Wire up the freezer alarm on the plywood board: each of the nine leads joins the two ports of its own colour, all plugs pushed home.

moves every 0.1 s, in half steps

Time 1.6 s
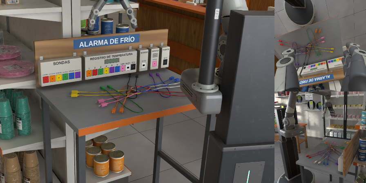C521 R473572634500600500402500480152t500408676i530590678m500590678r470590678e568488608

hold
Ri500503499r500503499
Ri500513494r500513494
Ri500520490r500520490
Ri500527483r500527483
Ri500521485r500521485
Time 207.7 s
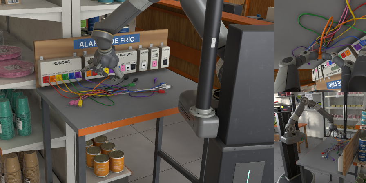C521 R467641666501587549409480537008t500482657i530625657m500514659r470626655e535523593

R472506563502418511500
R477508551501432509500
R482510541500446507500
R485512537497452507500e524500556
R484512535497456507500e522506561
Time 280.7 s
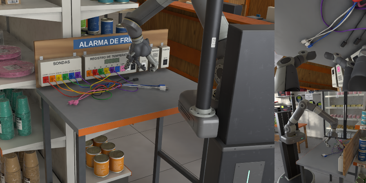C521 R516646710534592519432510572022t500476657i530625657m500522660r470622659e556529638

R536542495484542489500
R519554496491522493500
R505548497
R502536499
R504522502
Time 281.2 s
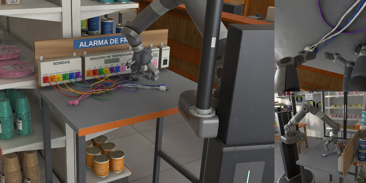C521 R520657709540591508444517581022t500476657i530625656m500522660r470622659e551538646

R509512504
R521506508i500499501
R533504513i500499501
R542502512497502499500
R546502510
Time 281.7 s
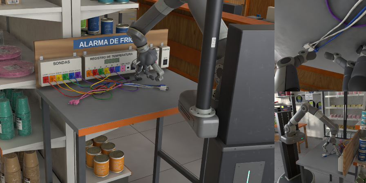C521 R527658711539592509443516581022t500476657i530627655m500522660r470622659e554537647

R547502509i500497502
R542502508
R533502504
R523502503
Ri500499501
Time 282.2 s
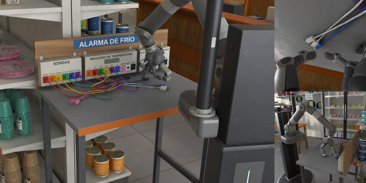C521 R536658713539592509444516581022t500476657i530627654m500522660r470622659e559535647

hold
Ri500498502
Ri500496504
R503500501i500495505
R512500500i500495505
R522502498i500494505
R533502497i500493506
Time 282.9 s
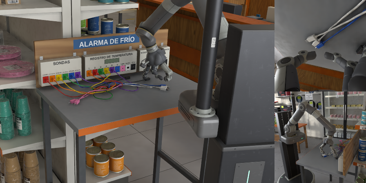C521 R538658713539592509443516581022t500476657i530627654m500522660r470622659e560534646

R542502496i500492507
R547502493
R546502491i500493507
R545502490
R541502487
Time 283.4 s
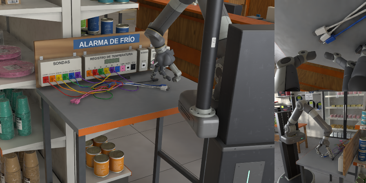C521 R549658711539592509443516581022t500476657i530626656m500522660r470622659e565529644

R533502490
R522504494i500492506
R510504497i500492506
R505502497i500493506
hold
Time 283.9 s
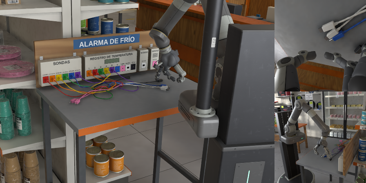C521 R554658709538592509443516581022t500476657i530624657m500522660r470622659e567528642

hold
R502488499e505500501
R498470501
R480452505i500496503
R453444507i500503497
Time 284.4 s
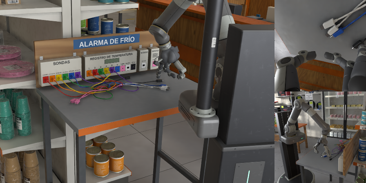C521 R552652710539592508444517581022t500476657i530618662m500522660r470622659e568526641

R423454511i500506495
R402470514
R390486514
R388496515
R391506516
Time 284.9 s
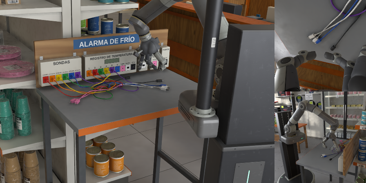C521 R525644713540591508444518581022t500476657i530625657m500522660r470622659e556533644

R400518515
R427534511
R458548504
R482548501
R497542502
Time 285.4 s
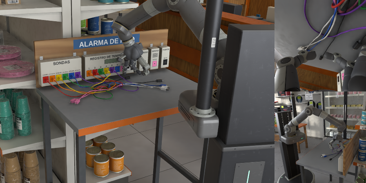C521 R508654715540591507445518581022t500476657i530624657m500522660r470622659e544546649

R503528501
R507518503
R518508508i500502498
R532506514
R545504520
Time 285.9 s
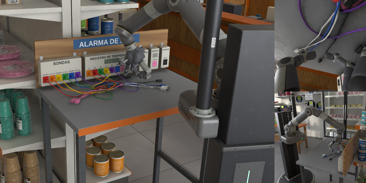C521 R511658717539592509444516581022t500476657i530628653m500522660r470622659e546547650

R550502521i500497502e526496512
R552500520i500496504e529494513
R551500519i500494505
R552500518i500495505
R553502515i500494506
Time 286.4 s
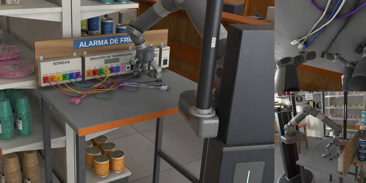C521 R525658722539592509443516581022t500476657i530627654m500522660r470622659e553544653

R553502515
R550502514i500493506
R538502510i500493506
R529502506
R516502504i500494505
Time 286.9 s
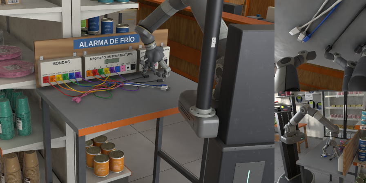C521 R536658726538592509443516581022t500476657i530626656m500522660r470622659e559541653

Ri500494505
Ri500494505
hold
Ri500494505
R503498501
R503490501i500494506
R502474499i500494506
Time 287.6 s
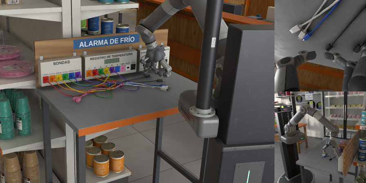C521 R537657726539592509443516581022t500476657i530623659m500522660r470622659e559540653

R498458497501506497500i500496503
R494450490505518497500i500502498
R489454481511530498500
R483470471515546498500i500504496
R479486461518560494500
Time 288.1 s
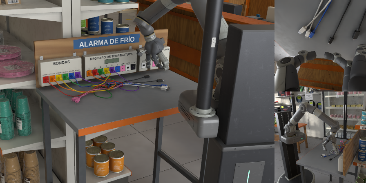C521 R535646722542591506464510593022t500476657i530618663m500522660r470622659e557536647

R477496458518564491500i500503497
R478502459517560490500
R484502470513546490500i500506495
R489502481508530493500
R495500491502516496500i500505496
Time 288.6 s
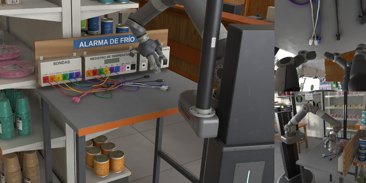C521 R530645712549587497513497599022t500476657i530618663m500522660r470622659e549539645

Ri500505496
Ri500505496
Ri500505496
R501500495
R507498480498498504500e518484494
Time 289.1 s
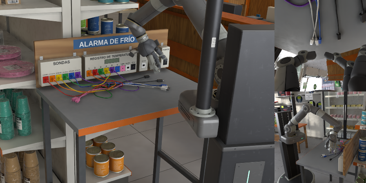C521 R530645711550586495515497599022t500476657i530623658m500522660r470622659e549539645

R510494459492498507500i500502498e530470487
R518492429488498512500
R521496406485496514500
R525502397483496515500
R523514402481496516500
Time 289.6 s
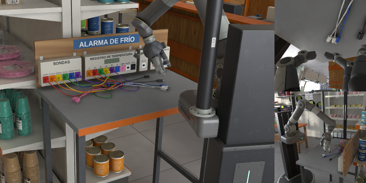C521 R535645691541590487511509599022t500476657i530623659m500522660r470622659e559527637

R517532427486498511500
R509546457490500506500
R503550482
R501544495
R500530500
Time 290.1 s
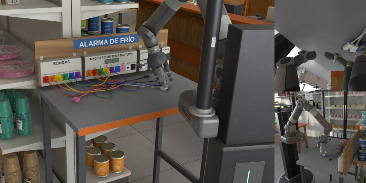C521 R537656679536591480510518598022t500476657i530623659m500522660r470622659e561527638

R500518504i500502498
R503512512i500499501
R503504521i500499501
R504500526i500499501
R502496527i500499501
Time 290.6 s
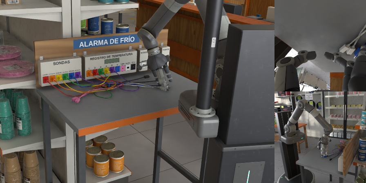C521 R537658683536591481509516598022t500476657i530623658m500522660r470622659e560529640

R501482521
R499468514
R497452518502502499500i500502498
R493448532507504496500
R485460560511508491500
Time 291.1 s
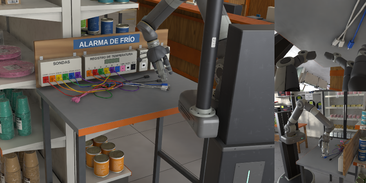C521 R537648690537591482511515598022t500476657i530623659m500522660r470622659e561527639

R479476587514510485500i500503497
R478492599515512482500
R477500598516512484500
R482502576513508487500
R487502549510504489500
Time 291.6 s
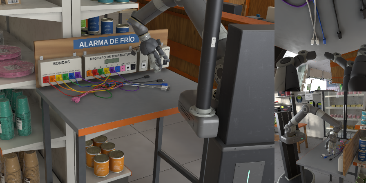C521 R531645714547588489523500597022t500476657i530623659m500522660r470622659e549541648

R494502525506502494500
R498502508
hold
hold
R503510498
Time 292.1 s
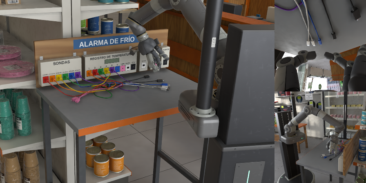C521 R530645717549587491524497597022t500476657i530623659m500522660r470622659e547544650

R510524497
R520540495e512504509
R525550495500498500500
R525554495
R519552493501498502500
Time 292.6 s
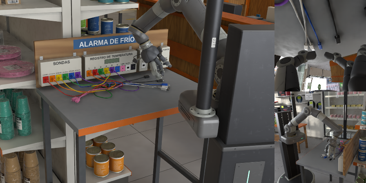C521 R535657716550586491523497597022t500476657i530623659m500522660r470622659e549546652

R511542496
R506534499
R503528501
R501522502
R500518500t500499502
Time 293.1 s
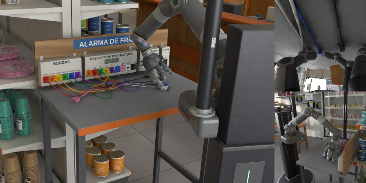C521 R536665716549587492522497597021t500478655i530623659m500522660r470622659e549549654

R503516501i500502498
Rt500498503i500502498
Ri500505496
Rt500498502
Rt500497502i500502497
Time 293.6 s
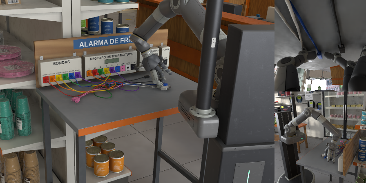C521 R536666716549587492523496597021t500477658i530627655m500522660r470622659e548550654

Ri500498501
Ri500499501
Ri500497503
R502506496
Rt500503501m500496500r500502498
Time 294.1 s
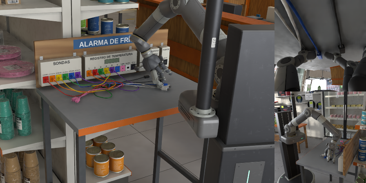C521 R536666716549587493522496597022t500476658i530627654m500522660r470622659e549550655

Rt500505500m500495500
Ri500497503m500495500
Rt500504500i500497503m500495500
Rt500503500m500495500
Rt500503500m500495500
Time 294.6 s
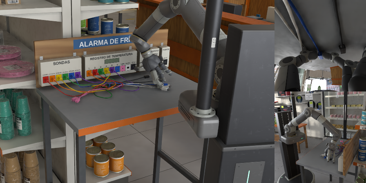C521 R536666716549587492522496597011t500481658i530628654m500515661r470621660e548550654

Rt500503498i500496504m500493496
Rt500512493i500494506m500479487r500499500
Rt500520487i500493506m500468476r500496503
Rt500522486m500466473r500493505
Rt500522486i500493506r500495504
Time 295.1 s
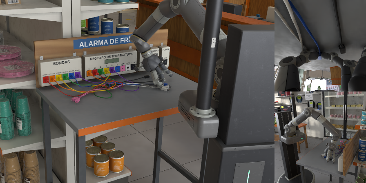C521 R536667716549587493522495597007t500483657i530627655m500513660r470613667e548549654

Ri500493506m500466474r500497502
Rr500499501
Rt500522486
Ri500493506r500497502
Rm500465473r500498501
hold
Ri500500501r500508494
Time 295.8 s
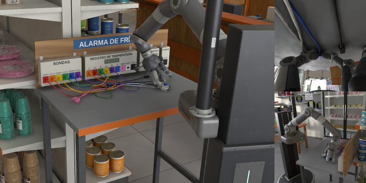C521 R536667716549587494522495597006t500483657i530626655m500513660r470607671e548549654

Rr500516488
Ri500498502r500516487
Ri500497503r500511490
Ri500496504
Ri500495505r500506495
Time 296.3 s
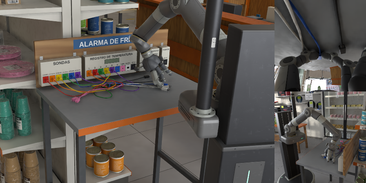C521 R536667716549587493522495597006t500483657i530627654m500513660r470621660e548549654

Ri500493506
hold
hold
hold
R502498499496498498500
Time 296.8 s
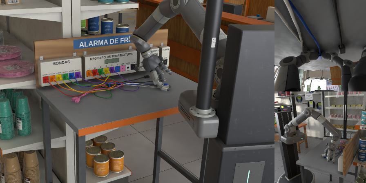C521 R536667716549587494522495597006t500483657i530626655m500513660r470625657e548549654

R501490497497494499500
R493478497498482501500i500501499r500501499
R485466498503466501500i500504497
R472460496507448500500
R462458490509432504500i500501499
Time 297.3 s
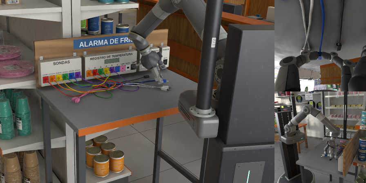C521 R533660716549587509496492600006t500483657i530627654m500513660r470624657e549541647

R451462485510424506500r500502498
R448466482511422507500e531436442
R442470481510420508500
R440474482506418510500
R440476482505418513500
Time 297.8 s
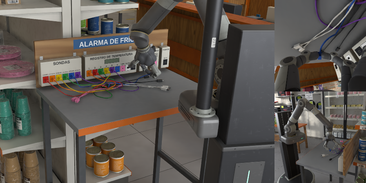C521 R517651712520587545428482567006t500483657i530626655m500513660r470624657e557524632

R442480485505422513500
R443484490503426512500
R444490496498428513500
R455498503497438511500
R466504509499448510500
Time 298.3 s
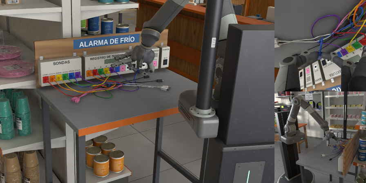C521 R501647709477586545404472505006t500483657i530626655m500513660r470624657e570519630

R468508509496454509500e557522557
R471510510496456509500e566534568
R475514513496456509500e579548581
R479518515495456508500e590568593
R483520515495460508500
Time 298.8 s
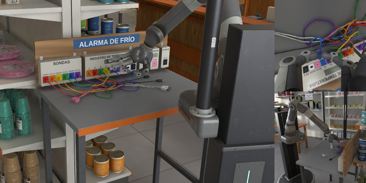C521 R492651710455585527413466464006t500483657i530626655m500513660r470624657e588530649

R489518513495468508500
R496514509496478505500
hold
hold
R500502500498500501500
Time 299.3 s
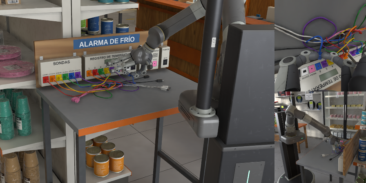C521 R490653712449584517422462450006t500483657i530626655m500513660r470624657e599542660

hold
R501500502
hold
R496500505503500501500
R489502521505500501500
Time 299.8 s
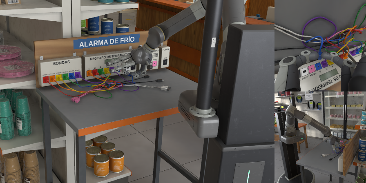C521 R490654712448584517422462450006t500483657i530626655m500513660r470624657e599542661

R479504536507502503500
R472504542509502504500
R473504544511500503500
R474502543509500504500
R479502538507500503500
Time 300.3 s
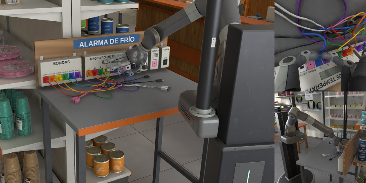C521 R483654724446581524423464448006t500483657i530626655m500513660r470624657e593547664

R482502529
R488500519
hold
hold
R500498500
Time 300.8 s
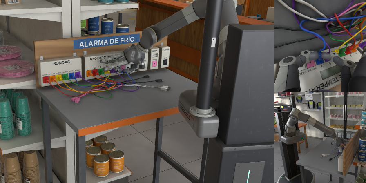C521 R480655728445580525423464447006t500483657i530626655m500513660r470624657e591550666

R498498504
R495500508
R495500508
R493498509
R493498509
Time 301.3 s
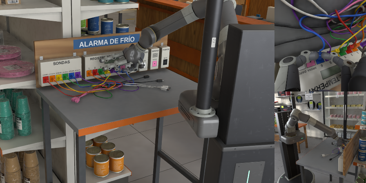C521 R479655730445580525423464447006t500483657i530626655m500513660r470624657e590551667

R493500509
R492500510
R492500510
R493498509
hold
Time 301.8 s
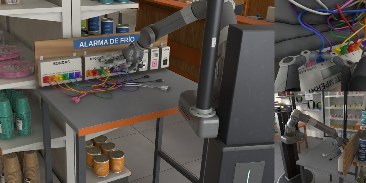C521 R478655732445580525423464447006t500483657i530626655m500513660r470624657e590552668

hold
hold
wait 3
R497500502t500518489m500470479
R498500501t500507496m500487493r500501499
R499500498t500499500m500500501r500501500
